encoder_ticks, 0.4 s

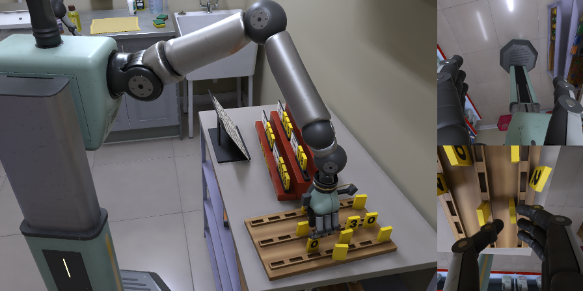R joints 5 122 -125 94 27 28 -120, -107 -717 112, 0 0 -100, -91 -41 0, 19, tips 0 -19 146, 23 18 147, 0 18 146, -23 18 147. L joints 156 33 -116 121 -75 53 -97, 381 150 433, 0 0 -100, 0 -100 0, 126, tips 0 76 145, 23 -74 147, 0 -74 147, -23 -74 147. Torso joints 793. Base. Camera -849 -524 890, 82 8 -57, 9 -100 0
2110,3439,631,3118,2356,2371,686,19,0,-19,146,23,18,147,0,18,146,-23,18,147,3824,2427,733,3427,1199,2652,940,126,0,76,145,23,-74,147,0,-74,147,-23,-74,147,793,0,0,2048

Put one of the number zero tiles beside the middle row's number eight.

2116,3421,617,3106,2361,2362,671,19,0,-18,145,23,18,147,0,18,146,-23,18,147,3825,2427,733,3427,1199,2652,940,126,0,76,145,23,-74,147,0,-74,147,-23,-74,147,793,0,0,2048
